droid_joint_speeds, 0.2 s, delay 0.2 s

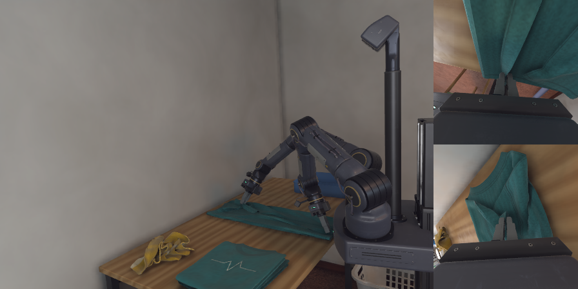R joints 25 60 -1 61 23 33 -9, 676 -368 803, 49 29 -82, -48 -70 -53, 4. L joints -49 74 8 91 -11 57 55, 214 -123 785, -37 27 -89, -25 -95 -18, 4. Torso joints 515. Base. Camera 88 1336 1404, 38 -91 -15, -92 -38 -8

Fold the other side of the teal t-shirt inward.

[-0.24, -0.15, -0.16, 0.07, -0.12, 0.06, 0.17, 0.94, 0.00, 0.00, 0.00, 0.00, 0.00, 0.00, 0.00, 0.95, 0.000, 0.000, 0.000, 0.00]
